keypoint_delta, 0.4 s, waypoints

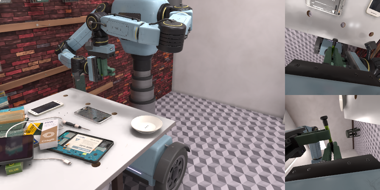R -136 308 980, 84 0 -54, 1 100 0, 8. L -167 300 948, 2 100 3, -84 0 55, 8. Camera 427, 0 39 92, 100 0 0

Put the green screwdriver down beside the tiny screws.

R500500500500479500500519500 L500500500507500496493500505
